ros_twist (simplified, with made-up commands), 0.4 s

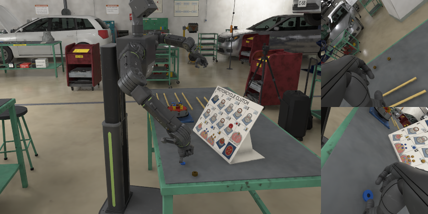R 366 -442 865, 0 0 -100, 14 99 0, 20, tips 14 17 91, 14 62 92, 5 37 62, -8 34 55, -18 33 50. L 402 420 1139, 0 0 -100, -91 -42 0, 16, tips 14 -19 91, 14 -59 91, 5 -37 62, -8 -33 56, -18 -33 50. Base. Camera 474 -1608 1504, -17 94 -31, 98 18 0

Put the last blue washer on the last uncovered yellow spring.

right_twist: {linear: {x: 0.003, y: 0.002, z: -0.035}, angular: {x: 0.00, y: 0.00, z: 0.00}}
right_gripper: {position: 0.020}
right_thumb: {thumb_x: 0.000, thumb_y: 0.000, thumb_z: 0.000}
right_index: {index_x: 0.000, index_y: 0.000, index_z: 0.000}
right_middle: {middle_x: 0.000, middle_y: 0.000, middle_z: 0.000}
right_ring: {ring_x: 0.000, ring_y: 0.000, ring_z: 0.000}
right_little: {little_x: 0.000, little_y: 0.000, little_z: 0.000}
left_twist: {linear: {x: 0.000, y: 0.000, z: 0.000}, angular: {x: 0.00, y: 0.00, z: 0.00}}
left_gripper: {position: 0.016}
left_thumb: {thumb_x: 0.000, thumb_y: 0.000, thumb_z: 0.000}
left_index: {index_x: 0.000, index_y: 0.000, index_z: 0.000}
left_middle: {middle_x: 0.000, middle_y: 0.000, middle_z: 0.000}
left_ring: {ring_x: 0.000, ring_y: 0.000, ring_z: 0.000}
left_little: {little_x: 0.000, little_y: 0.000, little_z: 0.000}
cmd_vel: {linear: {x: 0.000, y: 0.000}, angular: {z: 0.000}}
